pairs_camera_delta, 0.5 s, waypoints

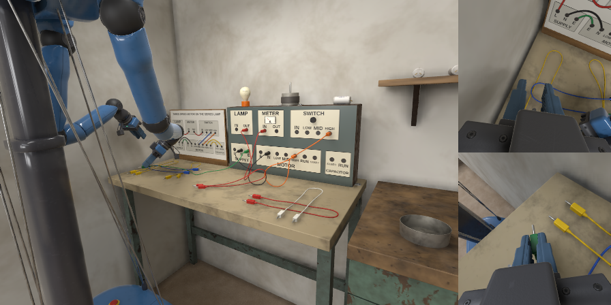R -415 59 1264, -67 74 -5, -28 -19 94, 12. L -474 -90 1363, 30 57 77, 92 4 -39, 26. Base. Camera 373, -5 -98 -22

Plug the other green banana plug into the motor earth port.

R: position x=+106 y=-28 z=-48 rotation rx=+1.6 ry=+32.1 rz=+7.4 grip=-12 | L: position x=+0 y=+0 z=+0 | base forward=+0 left=+0 turn_left=+0.0
